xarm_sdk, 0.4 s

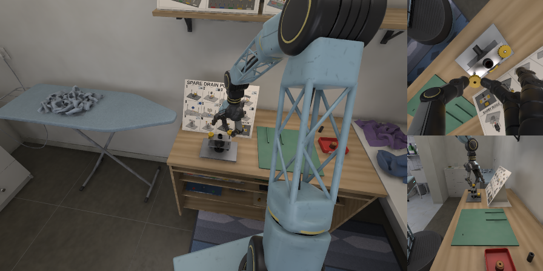R 668 -113 962, 0 -1 -100, 93 36 -1, 23, tips 0 -25 175, 30 97 176, 0 22 177, -30 104 173. Camera 19 185 1638, 68 -17 -71, -24 -97 0
arm.set_servo_cartesian([667.8, -112.8, 962.3, -179.6, 0.2, 111.2])
arm.set_gripper_position(129)
arm.move_thumb(0.0, -24.8, 175.4)
arm.move_index(30.3, 96.6, 176.2)
arm.move_middle(0.0, 21.5, 177.5)
arm.move_ring(-30.3, 104.1, 172.8)

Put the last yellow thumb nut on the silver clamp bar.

arm.set_servo_cartesian([667.9, -112.9, 954.2, -179.9, 0.0, 111.1])
arm.set_gripper_position(48)
arm.move_thumb(0.0, -11.3, 170.8)
arm.move_index(30.3, 97.2, 175.7)
arm.move_middle(0.0, 1.1, 169.7)
arm.move_ring(-30.3, 108.3, 169.7)
